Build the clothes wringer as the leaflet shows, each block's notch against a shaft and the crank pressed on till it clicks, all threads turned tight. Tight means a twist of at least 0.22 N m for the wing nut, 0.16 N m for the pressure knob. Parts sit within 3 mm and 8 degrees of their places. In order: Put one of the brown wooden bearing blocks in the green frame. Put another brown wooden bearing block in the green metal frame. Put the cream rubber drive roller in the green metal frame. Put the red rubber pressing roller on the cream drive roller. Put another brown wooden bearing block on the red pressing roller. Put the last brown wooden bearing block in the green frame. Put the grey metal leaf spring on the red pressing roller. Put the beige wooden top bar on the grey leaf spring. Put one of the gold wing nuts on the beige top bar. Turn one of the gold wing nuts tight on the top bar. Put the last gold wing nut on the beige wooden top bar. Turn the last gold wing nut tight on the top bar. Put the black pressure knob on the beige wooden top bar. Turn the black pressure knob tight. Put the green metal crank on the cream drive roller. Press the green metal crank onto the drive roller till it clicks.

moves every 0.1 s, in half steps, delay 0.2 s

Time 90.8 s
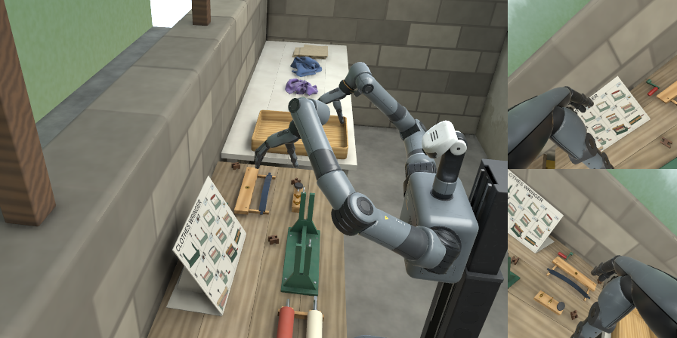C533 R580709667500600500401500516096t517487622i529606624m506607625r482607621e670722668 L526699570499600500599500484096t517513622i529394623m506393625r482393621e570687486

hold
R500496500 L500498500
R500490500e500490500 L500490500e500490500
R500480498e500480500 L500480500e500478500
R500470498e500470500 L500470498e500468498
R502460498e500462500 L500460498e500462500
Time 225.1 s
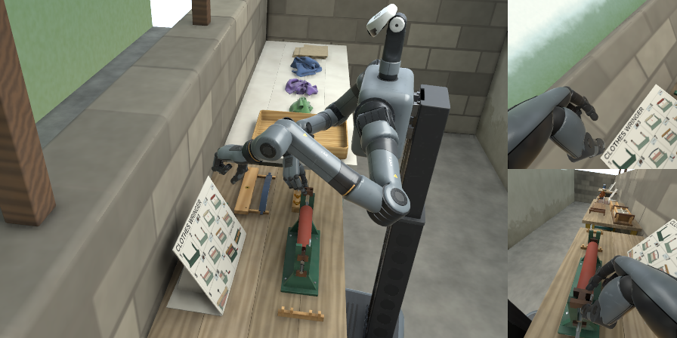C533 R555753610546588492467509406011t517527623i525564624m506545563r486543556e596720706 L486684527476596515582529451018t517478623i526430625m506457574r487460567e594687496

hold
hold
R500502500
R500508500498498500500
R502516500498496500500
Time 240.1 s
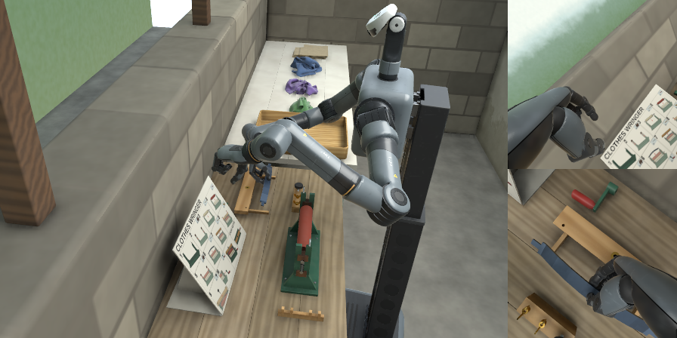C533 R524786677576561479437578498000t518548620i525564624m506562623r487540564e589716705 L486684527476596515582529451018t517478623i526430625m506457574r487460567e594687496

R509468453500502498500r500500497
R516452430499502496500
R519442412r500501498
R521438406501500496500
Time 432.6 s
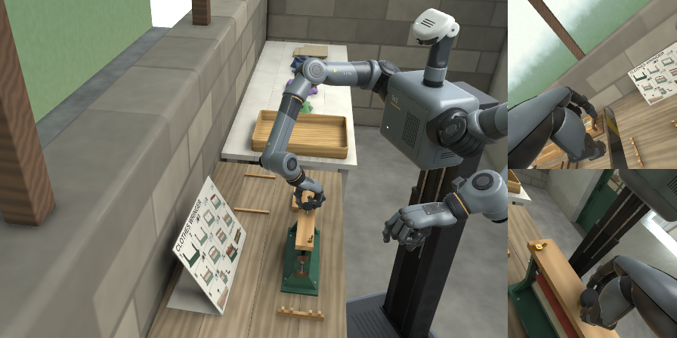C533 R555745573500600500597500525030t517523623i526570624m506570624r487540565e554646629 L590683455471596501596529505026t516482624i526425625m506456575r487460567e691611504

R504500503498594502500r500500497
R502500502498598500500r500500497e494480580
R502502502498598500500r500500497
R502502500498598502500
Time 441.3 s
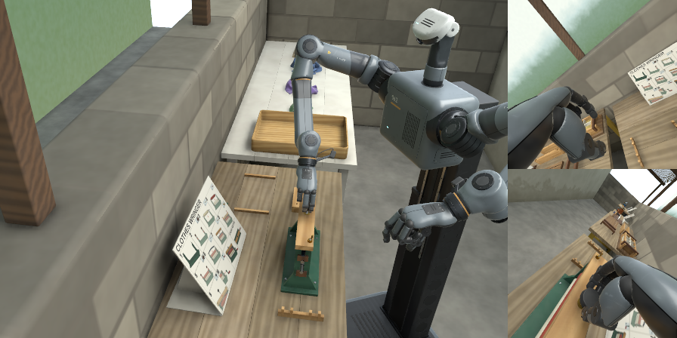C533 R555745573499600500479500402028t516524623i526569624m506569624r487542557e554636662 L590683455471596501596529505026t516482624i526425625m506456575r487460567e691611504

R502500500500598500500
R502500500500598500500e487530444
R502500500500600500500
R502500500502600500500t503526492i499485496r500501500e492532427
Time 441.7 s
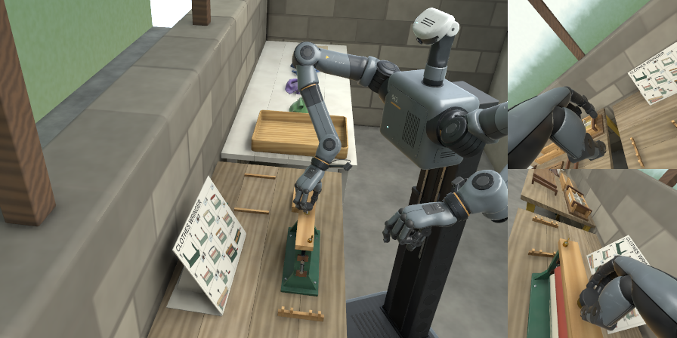C533 R555745573501600500419500442028t517525623i526570625m506569624r486542556e552642659 L590683455471596501596529505026t516482624i526425625m506456575r487460567e691611504

R502500500502598500500
R502500502502590500500e499540441
R502500502502558500500
hold
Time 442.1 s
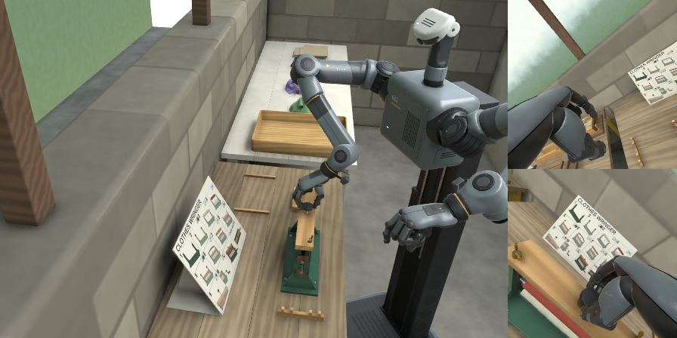C533 R555745574501600500401501511028t517524623i526570625m506569624r486543556e550650645 L590683455471596501596529505026t516482624i526425625m506456575r487460567e691611504

hold
hold
R502500502500500500500
hold
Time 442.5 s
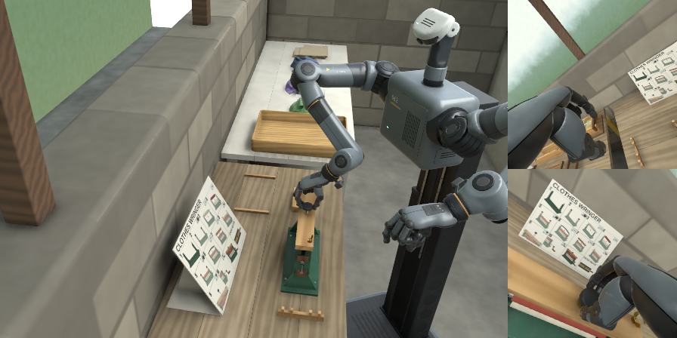C533 R555745574500600501404500528028t518524623i526570625m506569624r486543556e551653640 L590683455471596501596529505026t516482624i526425625m506456575r487460567e691611504

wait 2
Rt501522493i499487496m500489496
Rt500510498i500495499m500495499
R502500502500498500500t500499500i500501500m500501500
Rt500499500i500501500
Rt500499500i500502500m500502500
R502500502500492500500t500498500i500502500m500502500
R500500500500458500500t500495500i500504500m500504500
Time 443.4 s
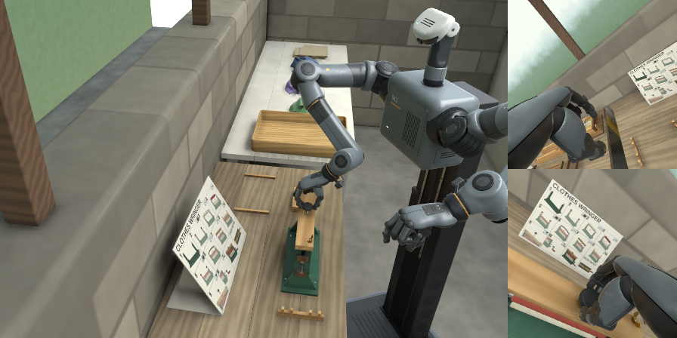C533 R555745574500600500404500528032t518522623i526572625m506570625r486543556e551653640 L590683455471596501596529505026t516482624i526425625m506456575r487460567e691611504

R498500500500422500500t500492500i501507500m500506500r500499504e499464549
R500500502500406500500t499494500i500505500r500499505
R502500502500400498500t499497500i500501500r500499505e506462571
R502500500500400498500i500499500r500499505
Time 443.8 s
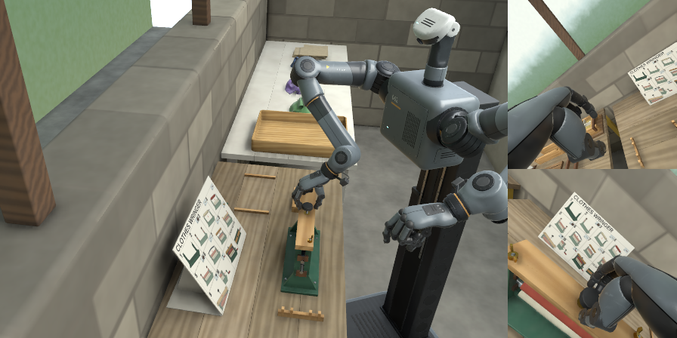C533 R555745574500600501400500499041t518518623i526577625m506574625r486543557e550650646 L590683455471596501596529505026t516482624i526425625m506456575r487460567e691611504

R500498500498400500500m500501500r500499505e514468566
R500498500498400500500t500501500r500499504
R500500502500400498500r500499503
R498500502500400498500
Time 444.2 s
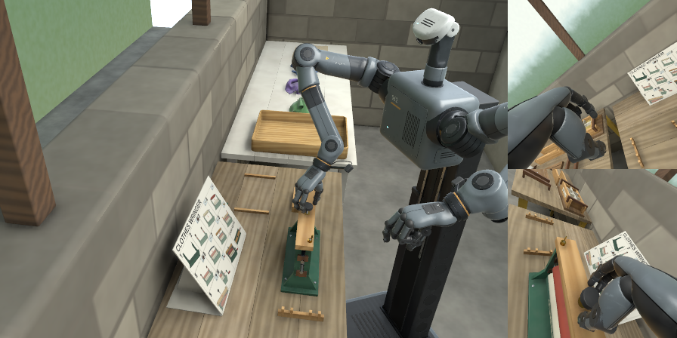C533 R555745574500600501426501432046t517515623i526578625m506577625r487541564e552642659 L590682455471596501596529505026t516482624i526425625m506456575r487460567e691611504

R498500502500400498500
R500500500500400498500
R500498500500400498500
R498498500500400498500e491508453
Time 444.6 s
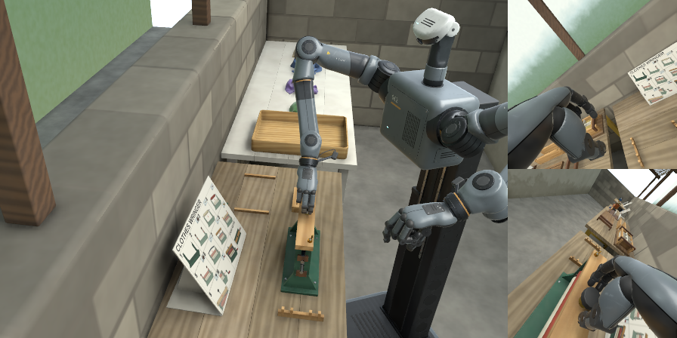C533 R555745574500600501491501400046t517516623i526578625m506578625r487540567e554638663 L590683455471596501596529505026t516482624i526425625m506456575r487460567e691611504

R498500500500400498500
R498502500502400498500
R498498498500400500500e494526429
R500498498500400500500
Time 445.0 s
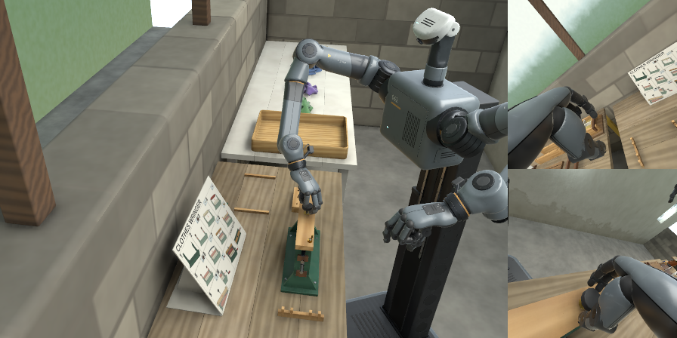C533 R556745573499600501561501421046t517516623i526578625m506578625r487540567e552639654 L590683455471596501596529505026t516482624i526425625m506456575r487460567e691611504

R500498500502400498500
R500498498502400498500
R500498498502408500500
R500498498502442500500
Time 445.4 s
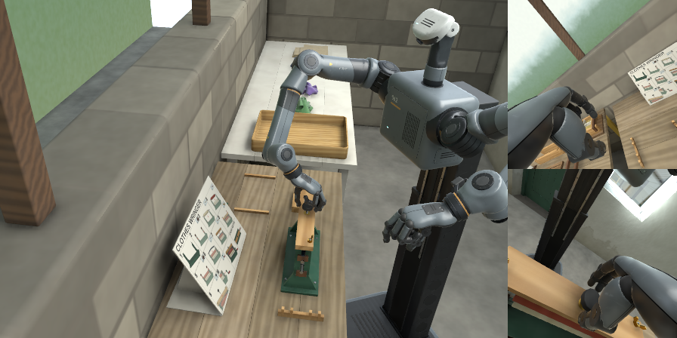C533 R555745573499600499599500483046t517516623i526578625m506578625r487540567e552644639 L590683455471596501596529505026t516482624i526425625m506456575r487460567e691611504

R500498498502478500500
hold
R500500502
hold
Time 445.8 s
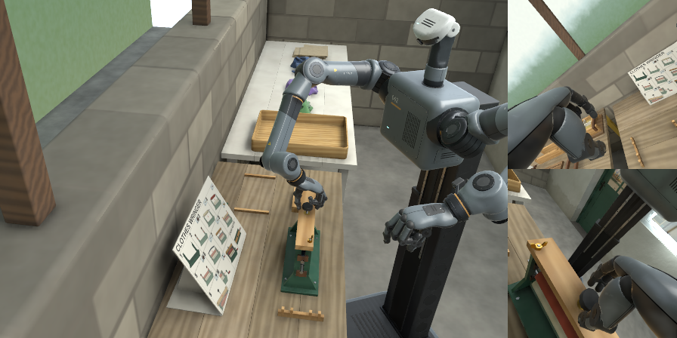C533 R555745573500600500596500527046t517516623i526578625m506578625r487540567e554646629 L590683455471596501596529505026t516482624i526425625m506456575r487460567e691611504

hold
R498500498t500505500i499494500m500494500
R496500497498502500500t500511500i499489500m500489500
Rt500512500i499488500m500488500
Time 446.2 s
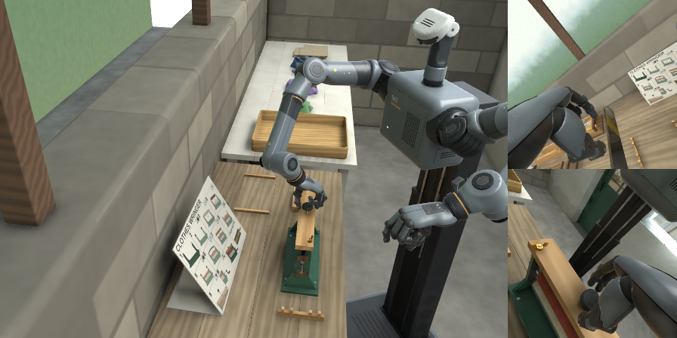C533 R555745573500600500596500527046t517516623i526578625m506578625r487540567e554646628 L590683455471596501596529505026t516482624i526425625m506456575r487460567e691611504

Rt500503499i500498499m500498499
Rt501510497i500495498m500497497r500500498
R498502500500508500500t502521494i499491497m500492496r500500497
R500502500500536500500t503526492i499487497m500488496
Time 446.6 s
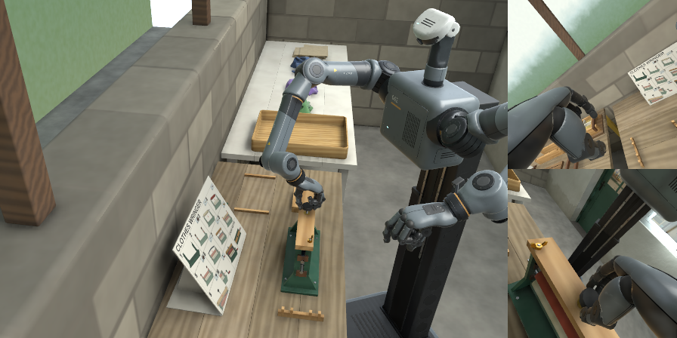C533 R555745573500600499597500526031t517522624i526571625m506570625r487540567e554646629 L590683455471596501596529505026t516482624i526425625m506456575r487460567e691611504

R502500502500568500500r500500497
R502500502500584500500t503526492i499485496m500487496r500500497
R502500502498582498500
R502500502498552498500r500500497
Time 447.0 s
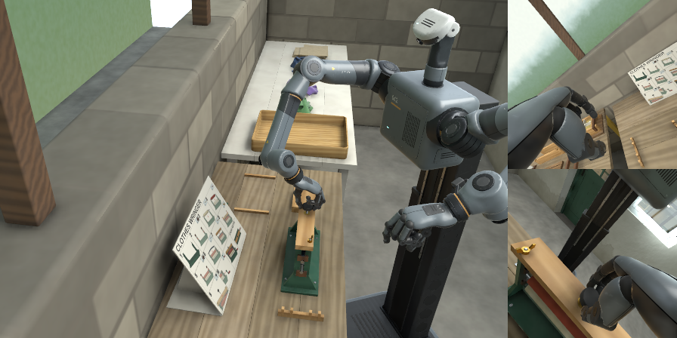C533 R555745573499600500600501500029t517525623i526570624m506570624r487540564e552646635 L590683455471596501596529505026t516482624i526425625m506456575r487460567e691611504

hold
hold
R500502500500516500500t508530490i499484496m500485495r500501497
R500502500500532500500t508532488i499483495m500484494
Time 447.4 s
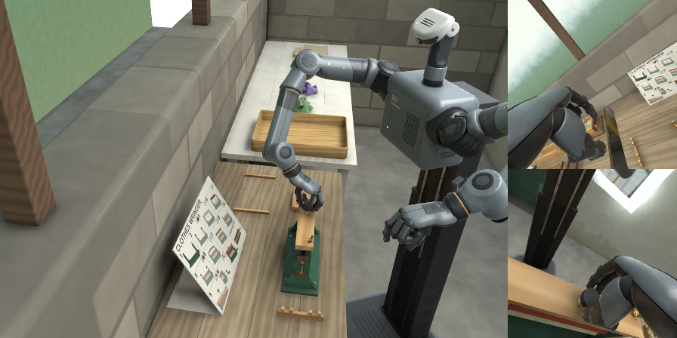C533 R555745573500600499592500461028t514525623i526570624m506570624r487540560e551644645 L590683455471596501596529505026t516482624i526425625m506456575r487460567e691611504

R502500500500538500500t508533488m500484494
R500502500500538500500r500501499
R500502500498538500500
R500502500498538500500r500501499
